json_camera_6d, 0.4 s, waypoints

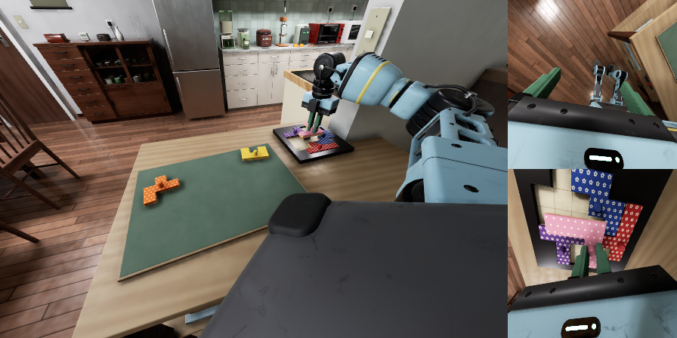R 225 -155 647, -1 75 66, 66 50 -56, 14. L -313 187 -54, 0 74 67, 57 -55 61, 110. Base. Head -55 42. Camera 390, 0 -74 -67
{"right": {"position": [0.225, -0.155, 0.647], "rotation": [0.752, -0.431, 0.499, 0.659, 0.503, -0.559], "gripper": 0.014}, "left": {"position": [-0.313, 0.187, -0.054], "rotation": [-0.821, -0.381, 0.426, 0.571, -0.550, 0.609], "gripper": 0.110}, "base": [0.000, 0.000, 0.000], "head": [-0.961, 0.732]}

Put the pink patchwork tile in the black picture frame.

{"right": {"position": [0.225, -0.152, 0.650], "rotation": [0.753, -0.434, 0.495, 0.658, 0.503, -0.560], "gripper": 0.000}, "left": {"position": [-0.313, 0.187, -0.054], "rotation": [-0.821, -0.381, 0.426, 0.572, -0.549, 0.609], "gripper": 0.110}, "base": [0.000, 0.000, 0.000], "head": [-0.961, 0.732]}
